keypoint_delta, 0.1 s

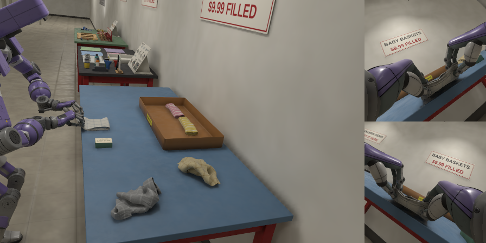R -474 657 1437, 55 63 55, 53 -77 36, 1, tips 16 39 123, 22 55 125, 4 55 126, -12 50 122. L -506 656 1532, 77 63 -10, -63 77 -3, 2, tips 16 -36 126, 22 -52 126, 4 -53 127, -13 -48 122. Base. Camera 694, 5 37 93, 99 -12 0

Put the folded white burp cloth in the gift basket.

R517464505486514494483523492t501514495i499490496m500495498r499500500 L517464504486513496483522496t500475491i498513495m501507496r500500500 B500500500
